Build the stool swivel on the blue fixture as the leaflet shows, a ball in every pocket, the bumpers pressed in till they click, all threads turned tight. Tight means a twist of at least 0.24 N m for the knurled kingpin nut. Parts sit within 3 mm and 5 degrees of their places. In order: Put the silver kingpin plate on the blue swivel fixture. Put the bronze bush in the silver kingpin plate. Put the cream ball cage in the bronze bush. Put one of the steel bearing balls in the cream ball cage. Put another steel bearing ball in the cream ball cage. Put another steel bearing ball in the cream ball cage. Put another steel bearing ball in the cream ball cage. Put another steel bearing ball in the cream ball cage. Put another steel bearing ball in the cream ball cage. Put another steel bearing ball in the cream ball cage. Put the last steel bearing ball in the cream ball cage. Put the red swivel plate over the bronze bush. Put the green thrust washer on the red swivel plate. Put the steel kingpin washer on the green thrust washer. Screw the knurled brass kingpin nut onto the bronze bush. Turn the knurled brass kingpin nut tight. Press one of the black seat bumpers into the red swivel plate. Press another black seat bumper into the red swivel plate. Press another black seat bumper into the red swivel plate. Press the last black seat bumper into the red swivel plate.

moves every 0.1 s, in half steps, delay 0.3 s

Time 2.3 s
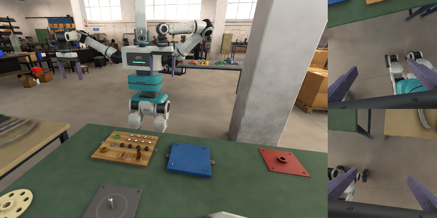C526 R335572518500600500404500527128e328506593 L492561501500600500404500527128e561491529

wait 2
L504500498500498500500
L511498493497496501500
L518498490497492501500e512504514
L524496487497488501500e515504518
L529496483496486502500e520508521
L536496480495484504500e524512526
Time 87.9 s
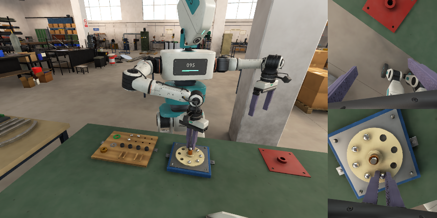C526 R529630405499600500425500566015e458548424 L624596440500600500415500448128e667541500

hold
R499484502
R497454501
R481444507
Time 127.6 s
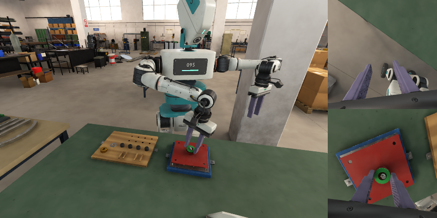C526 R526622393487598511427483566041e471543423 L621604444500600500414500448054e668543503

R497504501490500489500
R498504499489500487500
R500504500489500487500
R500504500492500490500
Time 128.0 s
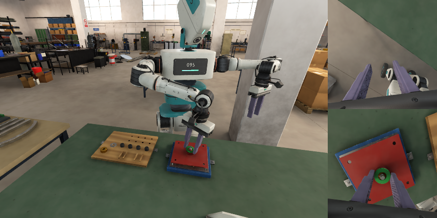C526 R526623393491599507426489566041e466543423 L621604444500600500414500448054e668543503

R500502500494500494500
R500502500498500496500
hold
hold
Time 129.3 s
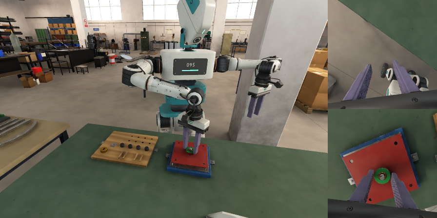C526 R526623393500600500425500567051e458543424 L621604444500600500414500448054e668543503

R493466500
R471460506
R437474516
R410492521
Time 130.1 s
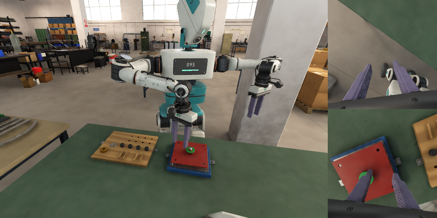C526 R511617397500600500425501567051e446539427 L621604444500600500414500448054e668542503

R394516525
R394516525
R396516526
R396516526e439502570
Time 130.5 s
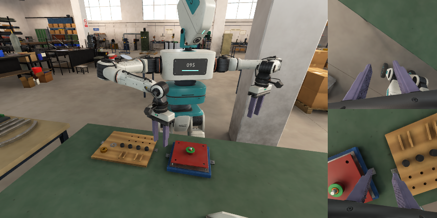C526 R488620402501600499425501567051e426539437 L621604444500600500414500448054e668543503

R395514523
R395514523
R396516526
R396514526
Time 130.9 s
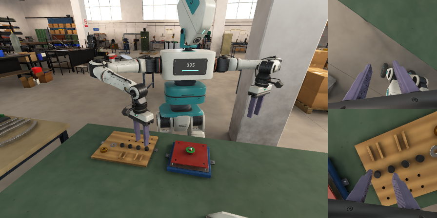C526 R465623407501600500425501567051e410541453 L621604444500600500414500448054e668543503

R394514525
R402514523
R419512519
R446508512
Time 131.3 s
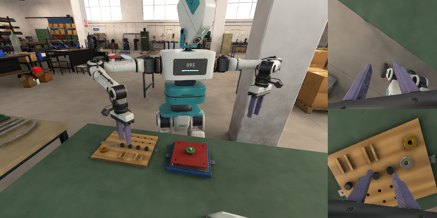C526 R439627413501600500425501567051e398544474 L621604444500600500414500448054e668543503

R478504505
hold
hold
R502516501
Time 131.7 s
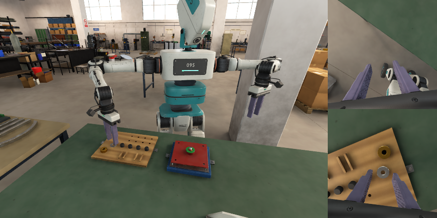C526 R427628416501600500425500567051e395545482 L621604444500600500415500448054e668543503

R502530501
R500530500
R501522498
R502512501
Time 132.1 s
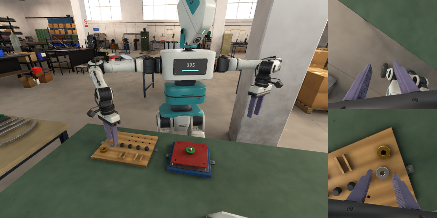C526 R427632416500600500425500567051e396546481 L621604444500600500414500448054e668543503

hold
R500500500
hold
R500500500500500500481
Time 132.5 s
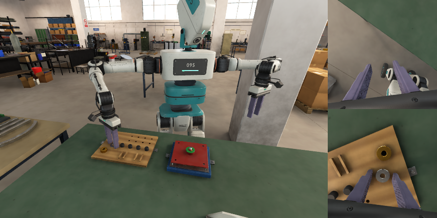C526 R427635416500600500425500567051e396546481 L621604444500600500414500448054e668543503

hold
R500500500
hold
R501496498
R507476497
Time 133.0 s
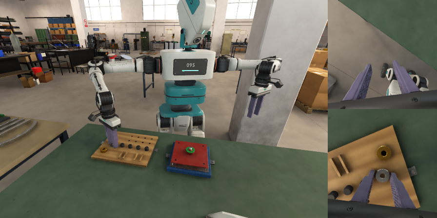C526 R427635416500600500425500567033e396546481 L621604444500600500414500448054e668543503

R519458495
R551460489
R581474481
R601482477e525486428 Le499500502
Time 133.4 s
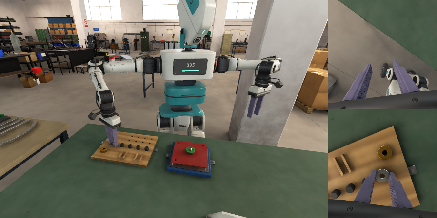C526 R429631416500600500426500567033e396546481 L621604444500600500414500448054e668543503

R606486475e534482420
R607484474
R606486475
R606486475
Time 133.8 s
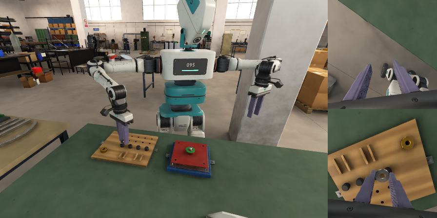C526 R447626412500600500425500567033e399544471 L621604444500600500415500448054e668543503

R608486476
R609484475e569488425
R606486475498500499500e575482431
R606484475 Le499498502
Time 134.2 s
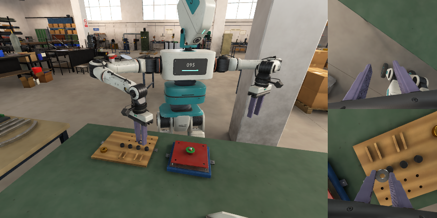C526 R470623406499600500426499567033e409542453 L621604444500600500414500448054e668543503

R606484475
R607484474
R606488475
R606490475
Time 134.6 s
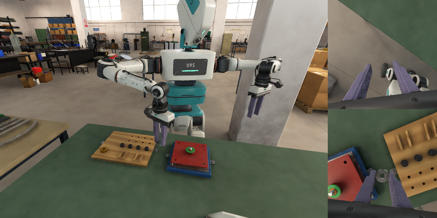C526 R493619401499600500426500567033e426538437 L621604444500600500414500448054e668543503

R602494475
R580500480
R554508488
R526506492
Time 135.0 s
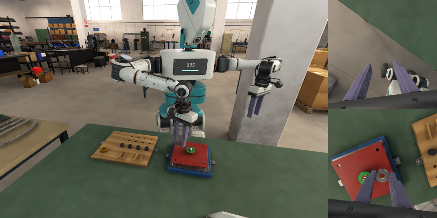C526 R517617396499600500426499567033e446538427 L621604444500600500414500448054e668543503

R507502497
hold
hold
hold
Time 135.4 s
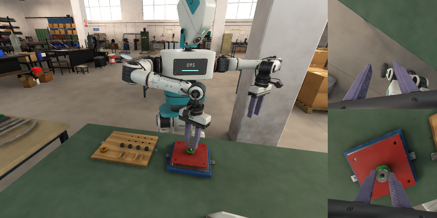C526 R527618393500600500426500567033e459540424 L621604444500600500414500448054e668543503

hold
R500502500
R500504500
R498506499
R498508499
R500508500
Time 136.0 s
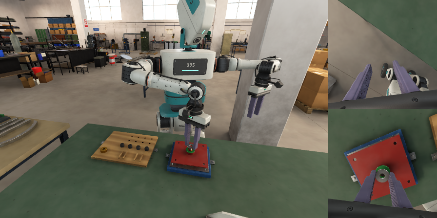C526 R526618393500600500426500567033e458540424 L621604444500600500414500448054e668543503

R500508500
R500510500
R500510500e503500499
R500508500e503498499
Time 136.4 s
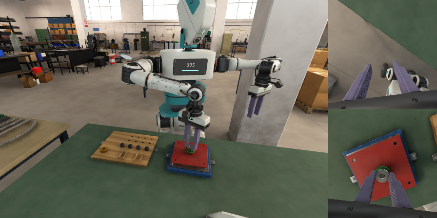C526 R526619393500600500426500567033e458541424 L621604444500600500414500448054e668543503

R500508500e503498499
R499508502e500500500
Re497502501
hold
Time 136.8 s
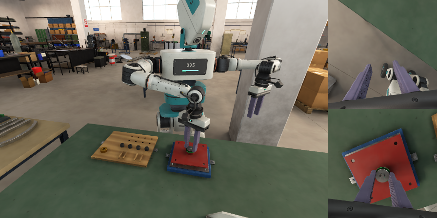C526 R526621393500600500426500567033e459541424 L621604444500600500415500448054e668543503

hold
R500502500500500500513
hold
hold
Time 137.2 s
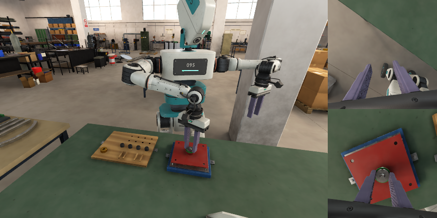C526 R526622393500600500426500567033e458541424 L621604444500600500414500448054e668543503

hold
R500496500
R493478500
R478462501
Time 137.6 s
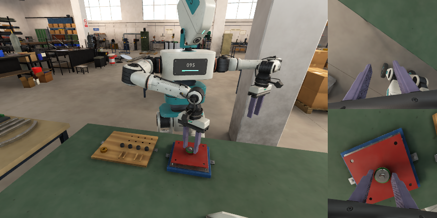C526 R526622393500600500426500567046e458542424 L621604444500600500414500448054e668543503

R445470506
R412488510
R393502510e409494531
R388508512
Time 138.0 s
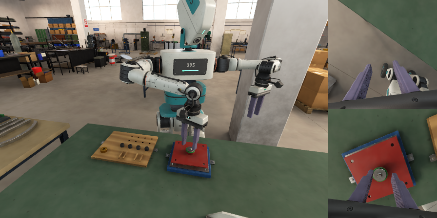C526 R520617394500600499426500567046e452539425 L621604444500600500414500448054e668543503

R390510513
R388510512
R387512513
R387512513e426500560
